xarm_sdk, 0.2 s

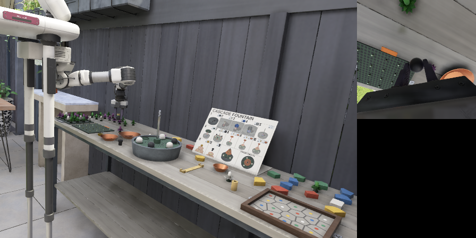R 678 82 96, 0 1 -100, 62 -79 -1, 34. Base. Camera -345 -1460 446, 72 67 -17, 69 -72 11
arm.set_servo_cartesian([677.5, 82.5, 95.9, -179.7, -0.5, 38.2])
arm.set_gripper_position(264)
base.move(0.0, 0.0, 0.0)

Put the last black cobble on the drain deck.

arm.set_servo_cartesian([663.6, 28.6, 98.9, -179.7, 0.2, 41.7])
arm.set_gripper_position(187)
